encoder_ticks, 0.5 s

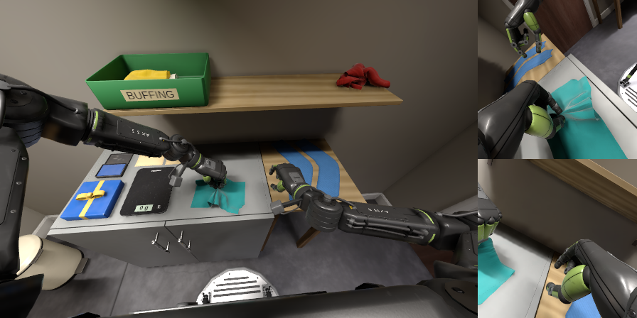R joints 39 62 -74 141 -11 -66 93, 416 -153 910, 45 23 -86, 89 0 46, 17, tips 15 24 124, 15 69 125, 6 43 74, -10 40 66, -21 39 60. L joints 109 22 -143 97 -11 23 92, 435 48 857, 1 -1 -100, 8 100 -1, 0, tips 16 -40 122, 17 -55 123, 7 -45 63, -10 -43 56, -22 -42 51. Torso joints 413. Base. Camera 101 -7 1381, 66 -5 -75, -8 -100 0
2497,2755,1201,3652,1917,1292,3106,17,15,24,124,15,69,125,6,43,74,-10,40,66,-21,39,60,3292,2293,422,3151,1925,2313,3090,0,16,-40,122,17,-55,123,7,-45,63,-10,-43,56,-22,-42,51,413,0,0,2048

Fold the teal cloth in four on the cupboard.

2499,2755,1202,3653,1919,1291,3105,17,15,24,124,15,69,125,6,43,74,-10,40,66,-21,39,60,3378,2294,411,3197,1935,2330,3148,0,16,-45,121,17,-51,122,7,-45,63,-11,-43,56,-22,-41,52,413,0,0,2048
